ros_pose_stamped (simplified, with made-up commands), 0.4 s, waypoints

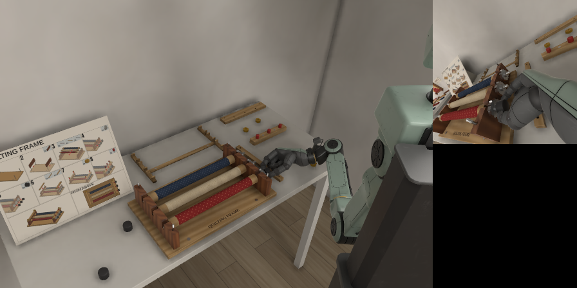R 466 245 887, -66 68 -33, 75 64 -18, 10, tips 17 37 148, 24 78 150, 8 54 76, -14 52 68. Base. Camera -602 395 1871, 77 4 -63, 8 -100 4
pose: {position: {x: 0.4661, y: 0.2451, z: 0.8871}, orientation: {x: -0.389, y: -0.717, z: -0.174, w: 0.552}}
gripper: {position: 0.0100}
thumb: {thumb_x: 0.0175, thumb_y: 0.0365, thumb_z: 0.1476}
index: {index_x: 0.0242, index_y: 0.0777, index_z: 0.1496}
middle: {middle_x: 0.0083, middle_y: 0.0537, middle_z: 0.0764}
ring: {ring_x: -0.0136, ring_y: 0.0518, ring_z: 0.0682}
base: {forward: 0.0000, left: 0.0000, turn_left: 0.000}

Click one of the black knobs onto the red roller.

pose: {position: {x: 0.4629, y: 0.2489, z: 0.8870}, orientation: {x: -0.388, y: -0.717, z: -0.175, w: 0.552}}
gripper: {position: 0.0003}
thumb: {thumb_x: 0.0249, thumb_y: 0.0725, thumb_z: 0.1327}
index: {index_x: 0.0274, index_y: 0.0414, index_z: 0.1331}
middle: {middle_x: 0.0083, middle_y: 0.0537, middle_z: 0.0753}
ring: {ring_x: -0.0136, ring_y: 0.0518, ring_z: 0.0672}
